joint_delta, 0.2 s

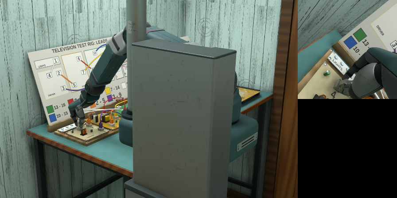R joints -80 70 66 1 -13, 184 724 48, 15 9 -98, 0 100 9, 2, tips 13 35 124, 16 59 126, 7 45 63. Torso joints 695. Base. Camera -877 -567 698, 72 62 -31, 65 -76 0

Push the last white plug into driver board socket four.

R500504497500501504t502495500i500504500m500498509 B500500500
